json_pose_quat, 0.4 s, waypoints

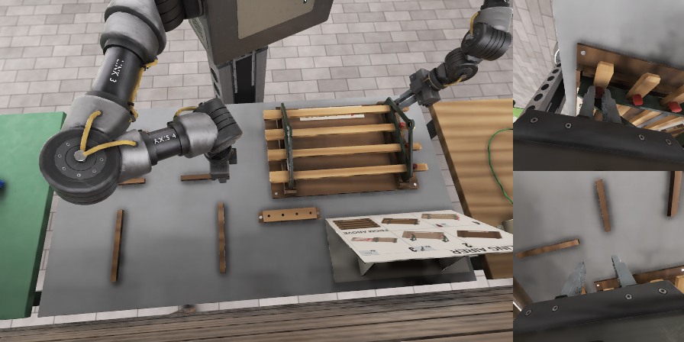R 335 -272 149, 0 -1 -100, -91 41 0, 48. L 376 380 86, -17 -39 -91, 91 -40 0, 14. Base. Camera 636 -341 920, -31 19 -93, 48 88 2
{"right": {"position": [0.335, -0.272, 0.149], "rotation": [0.003, 0.543, -0.839, 0.002], "gripper": 0.048}, "left": {"position": [0.376, 0.380, 0.086], "rotation": [0.119, 0.818, 0.533, -0.181], "gripper": 0.014}, "base": [0.000, 0.000, 0.000]}

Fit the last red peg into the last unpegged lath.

{"left": {"position": [0.375, 0.380, 0.084], "rotation": [0.121, 0.818, 0.532, -0.181], "gripper": 0.028}}
